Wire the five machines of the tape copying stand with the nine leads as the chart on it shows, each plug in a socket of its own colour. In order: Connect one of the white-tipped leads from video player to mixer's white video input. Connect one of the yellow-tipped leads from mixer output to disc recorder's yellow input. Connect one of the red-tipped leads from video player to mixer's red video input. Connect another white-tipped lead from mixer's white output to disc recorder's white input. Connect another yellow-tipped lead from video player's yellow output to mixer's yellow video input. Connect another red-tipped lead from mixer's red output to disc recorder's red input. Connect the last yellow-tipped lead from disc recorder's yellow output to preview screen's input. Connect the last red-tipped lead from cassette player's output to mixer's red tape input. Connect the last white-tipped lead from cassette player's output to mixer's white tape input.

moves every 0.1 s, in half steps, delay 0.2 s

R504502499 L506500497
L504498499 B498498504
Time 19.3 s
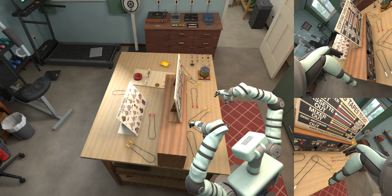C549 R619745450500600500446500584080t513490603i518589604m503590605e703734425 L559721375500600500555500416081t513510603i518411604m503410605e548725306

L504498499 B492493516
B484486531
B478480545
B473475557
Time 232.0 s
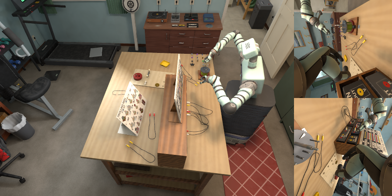C549 R639797629434570525465501406010t515523591i514555592m506536562e735760688 L613797553434571523468501405010t515477590i515444591m505464562e648770452

hold
hold
R504502501 L504502504
L507508513500502500500
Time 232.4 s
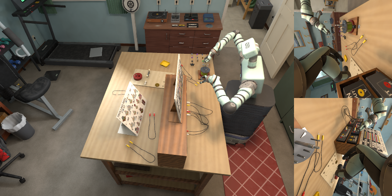C549 R639798629433570525465500406010t515523591i514555592m506536562e735760688 L613797553434571523468500405010t515477590i515444591m505464562e647770452

L508514523499506499500
L510526535497512497500
L509538550497516494500
L509548564497520494500
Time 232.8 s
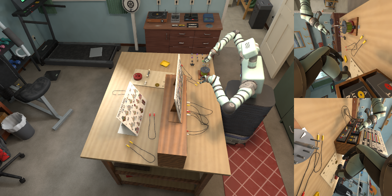C549 R639798629433570525465500406010t515523591i514555592m506536562e735761688 L613799555435572524466500406010t515477590i515444591m505464562e646772453

L513554574496522493500
L515556575496524493500
L515556575496524493500
L515558575496524493500
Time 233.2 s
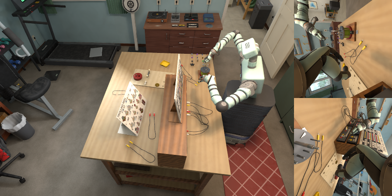C549 R639798629433570525465501406010t515523591i514555592m506536562e735761688 L614809568443576531452500412010t515477590i515444591m505464562e637781465

L513558574494524494500
L512558567496522496500
L511558554497518497500
L510558538497512497500
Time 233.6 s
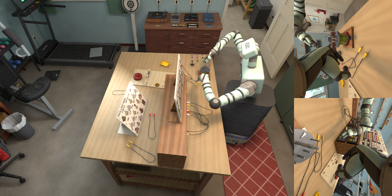C549 R639798629433570525465501406010t515523591i514555592m506536562e735760688 L617822585454580538437500423010t515477590i515444591m505464562e631790481

L507558524499506499500
L506552511
L506544503499500501500
L506532500
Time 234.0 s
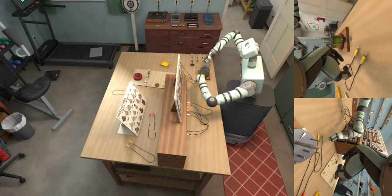C549 R639798629433570525465501406010t515523591i514555592m506536562e735760688 L618835594460582541429500430010t515477590i515444591m505464562e630799490

L506520500500500500500
L504508501
hold
hold
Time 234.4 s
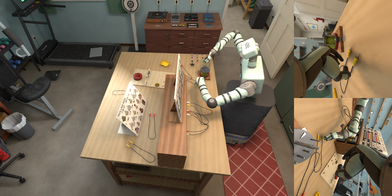C549 R639798629433570525465501406010t515523591i514555592m506536562e735760688 L618842594460582541429500430010t515477590i515444591m505464562e631804491

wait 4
R507500504 L506502503
R508500506 L504502504
hold
R504502504
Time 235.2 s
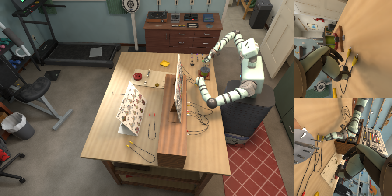C549 R639797629433570525465501406010t515523591i514555592m506536562e735760688 L618842594460582541429500430010t515477590i515444591m505464562e631804491

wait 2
L506504500
L507510499499502501500
L507518499499506501500
L509528497500506500500
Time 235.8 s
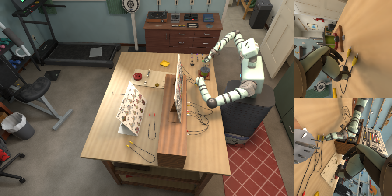C549 R639797630433570525465500406010t515523591i514555592m506536562e736760688 L618843595460582541429500430010t515477590i515444591m505464562e631804491

L509530497500504500500
L507528499
L506522500
L504514501
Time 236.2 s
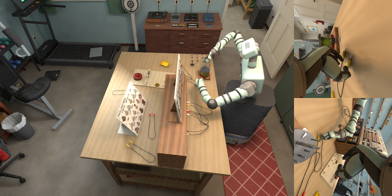C549 R639797630433570525465500406010t515523591i514555592m506536562e736760688 L619848594461582543426500433010t515477590i515444591m505464562e633807491

L506508503
hold
hold
Lt500497500i500503500
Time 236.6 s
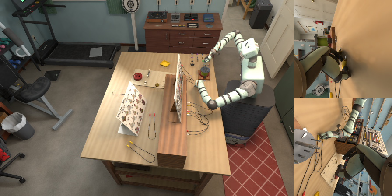C549 R639797630433570525465500406010t515523591i514555592m506536562e736760688 L619851594461582543426500433010t515477590i515444591m505464562e633809491

Lt500495500i500505500
hold
Li500505500
Li500505500
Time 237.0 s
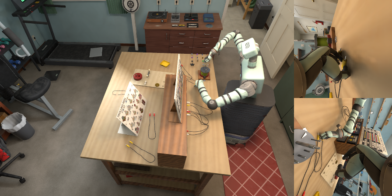C549 R640797630433570525465500406010t515523591i514555592m506536562e736760688 L619851594461582543426500433007t514474590i515447591m505464562e633809491

Lt500503500i500503500
Lt500500498i500503498
Lt501495497i501505497m500500498
Lt501491496i501507496m500500497
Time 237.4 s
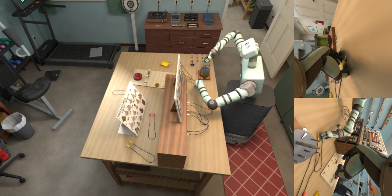C549 R640797630433570525465500406010t515523591i514555592m506536562e736760688 L619851594461582543426500433004t514473591i515450592m505464562e633809491

Lt501493498i501505498
Lt501495499i501504499m500500497
Lt500497499
Lm500500497
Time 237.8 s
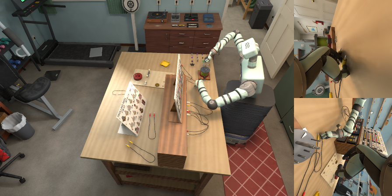C549 R639797630433570525465500406010t515523591i514555592m506536562e736760688 L619851594461582543426500433002t515472589i515451591m505464559e633809491

Lt500496498
L504498501t501494498i501505498m500500497
L504492499497502500500t501493497i501506497
L506484497t501494498m500500498
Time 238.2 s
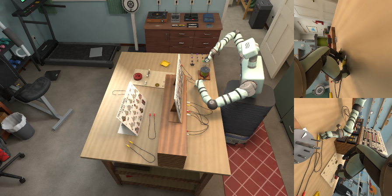C549 R640797630433570525465500406010t515523591i514555592m506536562e736760688 L619851594461582543426500433002t515472590i516451591m505463556e633809491

L507478493500506500500t500497499i500503498m500499498
L509478483500512500500
L514482472500518500500
L519488459500524500500i500504498
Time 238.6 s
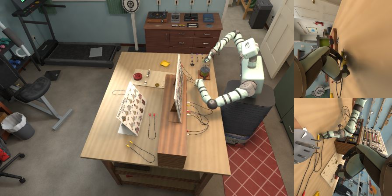C549 R639797630433570525465500406010t515523591i514555592m506536562e736760688 L619848593463582543424500435002t515472590i516451591m505463553e633807490

L520494449500530500500t501496498
L523500444500534500500t501495498i501505498
L526500444499534501500t501494497i501506497
L523504446497530500500t500493497i501507497
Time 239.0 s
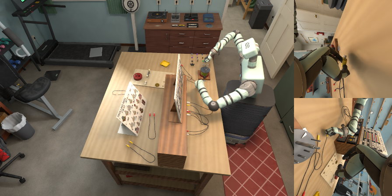C549 R639797630433570525465500406010t515523591i514555592m506536562e736760688 L622845584471582549414500449003t515472590i515451591m505462553e634805483

L520506452499528499500t501492496i502508496
L517512455499524499500t501491496i502509495
L515516461500518500500
L512520466500512500500t501490496i501510495
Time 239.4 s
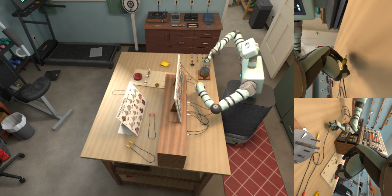C549 R640797630433570525465500406010t515523591i514555592m506536562e736760688 L627845572483582555404500470003t515472590i515452591m505462553e636805476

L509520472497508500500t500493498i500507497
L507516479497504500500t500496499i500504498
L507514485
L506510492
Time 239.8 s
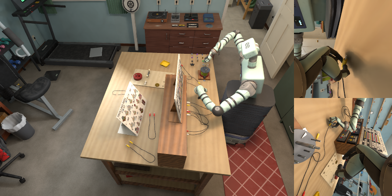C549 R639797630433570525465500406010t515523591i514555592m506536562e736760688 L629849564489582556402500480002t515472590i515452592m505462553e639806471

L504506496
hold
hold
hold
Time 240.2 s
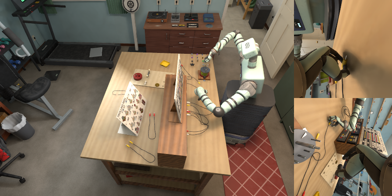C549 R639797630433570525465500406010t515523591i514555592m506536562e736760688 L630851562489582556402500481003t515472591i515452592m505462553e640807469

L503500500500502500500t500498499i500502499
Lt500501500i500499500e494496506
hold
Lt500502500i500498500
Lt500502500i500498500
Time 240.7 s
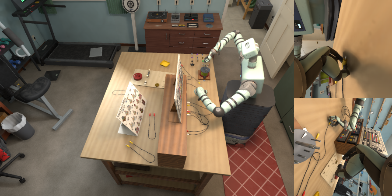C549 R639797630433570525465500406010t515523591i514555592m506536562e736760688 L630851561490582556402500482003t515473591i515451592m505462553e640806469

Lt500504500i500497500
L504502501t500503500i499495500m500501504
Lm500500505
Lm500500506
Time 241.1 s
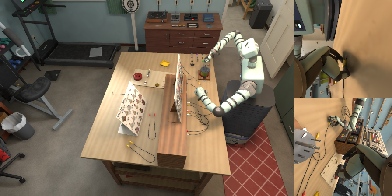C549 R639797630433570525465500406010t515523591i514555592m506536562e736760688 L629851561490582556402500482007t515475591i515448592m505462553e639806469

Lm500500505
Lm500500504
Lm500500503
hold
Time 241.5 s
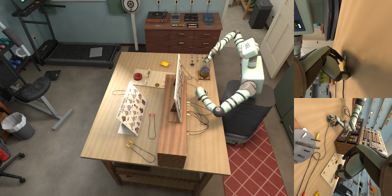C549 R639797630433570525465500406010t515523591i514555592m506536562e736760688 L630851561490582556402500482011t515477591i514444592m505463559e640806469

hold
L504500501
L504498501
L503492503
L503486503
L504474501
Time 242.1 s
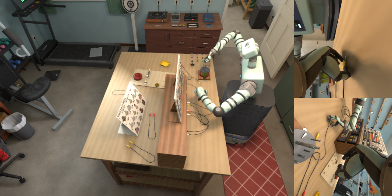C549 R639797630433570525465500406010t515523591i514555592m506536562e736760688 L630850561490582556402500482011t515477591i514444592m505463562e639806469

L504458501
L504448501
L503448500
L504454501t500499500
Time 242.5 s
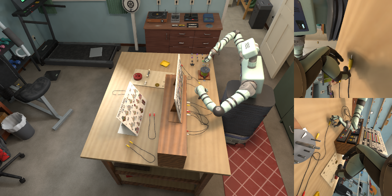C549 R639797630433570525465500406010t515523591i514555592m506536562e736760688 L630844562489582556402500482011t515477591i514444592m505463562e639802468

L504468501
L503482503
hold
L504500501
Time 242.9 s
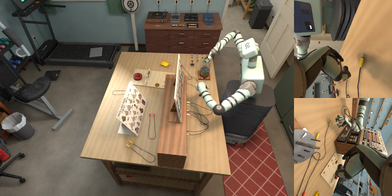C549 R639797630433570525465500406010t515523591i514555592m506536562e736760688 L630834561489582556402500482010t515476591i514444592m505463562e637797468

hold
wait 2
L501496501500496500500
L499490499501490501500
L496482496501484501500
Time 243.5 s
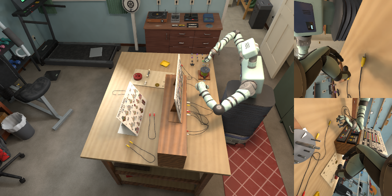C549 R639797630433570525465500406010t515523591i514555592m506536562e736760688 L630833561490582556402500482010t515476590i514444592m505463562e637796468

L493474496501478501500
L492468497504472501500
L490464496506468503500
L487462493506466503500
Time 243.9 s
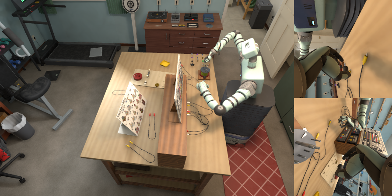C549 R639797630433570525465500406010t515523591i514555592m506536562e736760688 L628829560482581556405500470010t515476590i514444592m505463562e639794464

L489460491506466503500e516472473
L490460493506466503500e516468476
L490462496504466504500
L489464497503466503500
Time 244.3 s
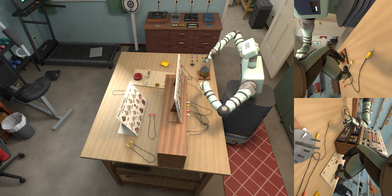C549 R639797630433570525465500406010t515523591i514555592m506536562e736760688 L624820558467578552415500447010t515476590i514444592m505463562e642787457

L487462496503466503500
L489460494503468506500
L490462496503468506500
L492462497503466506500
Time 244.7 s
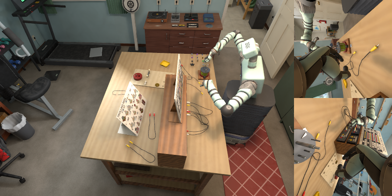C549 R640797630433570525465500406010t515523591i514555592m506536562e736760688 L620811556452576544432500426010t515476591i514444592m505463562e645779453

L492462497503466506500
L494466497503470503500
L494470497503474503500
L497480500501482504500
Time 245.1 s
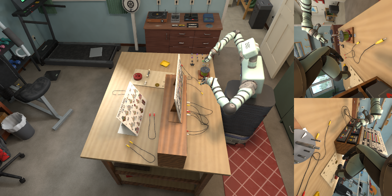C549 R640797630433570525465500406010t515523591i514555592m506536562e736760688 L616802554439573531453499412010t515476591i514444592m505463562e648772451

L500488503501490501500
L503494503500494500500
hold
hold
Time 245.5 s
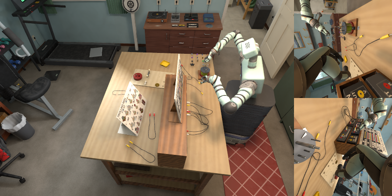C549 R639797630433570525465500406010t515523591i514555592m506536562e736760688 L614797553434571523467500406010t515476591i514444592m505463562e648769451

hold
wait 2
L506504506
hold
L507502504
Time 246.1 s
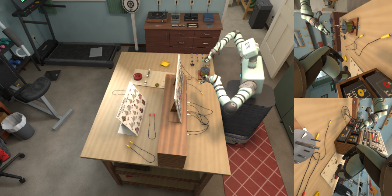C549 R639797630433570525465500406010t515523591i514555592m506536562e736760688 L614797553434571523468500405010t515476591i514444592m505463562e648769451

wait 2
B500500501
B496497509
B488492525
B481487541
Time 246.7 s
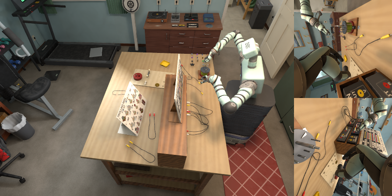C549 R639797629433570525465500406010t515523591i514555592m506536562e736760688 L614797553434571522468500405010t515476591i514444592m505463562e648769451

B475483553
B471480562
B468478567
B471480564
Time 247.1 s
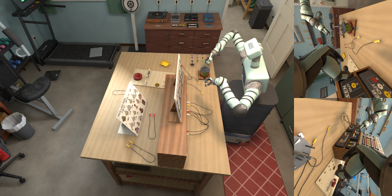C549 R641797620431570518476500403010t515523591i514555592m506536562e729760689 L624796541431571515479500402010t515476591i514444592m505463562e668769444

B476483555
L490508496 B482487542
B488491527
hold
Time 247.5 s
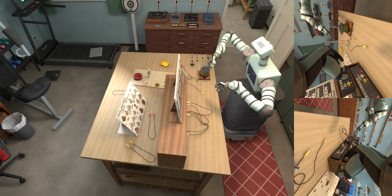C549 R644797604429570504495500400010t515523591i514555592m506536562e714762686 L643797523430571501498500400010t515476591i514444592m505463562e706770436

hold
hold
hold
hold
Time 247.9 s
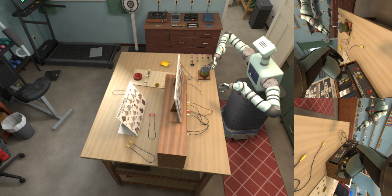C549 R645797601429570500500500400010t515523591i514555592m506536562e711762686 L648797520430571498503500400010t515476591i514444592m505463562e715770435

hold
hold
hold
hold
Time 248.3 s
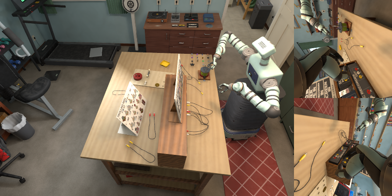C549 R645797600429570500500500400010t515523591i514555592m506536562e711761686 L648797520430571498503500400010t515476591i514444592m505463562e715770435

hold
R496502510 L501504504500496500500
R486500522 L500506508500490500500
R473500541 L497512514499482499500
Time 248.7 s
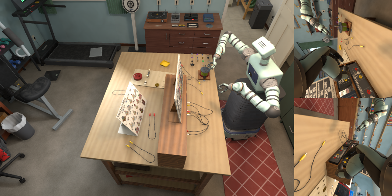C549 R645798600429570500500500400010t515523591i514555592m506536562e711761686 L648797520430572498503500400010t515476591i514444592m505463562e715770435

R460502559 L493516518500476497500
R448502573 L491518523500470497500
R443502579499500499500 L490520524500466497500
R443502581 L488520525501464499500
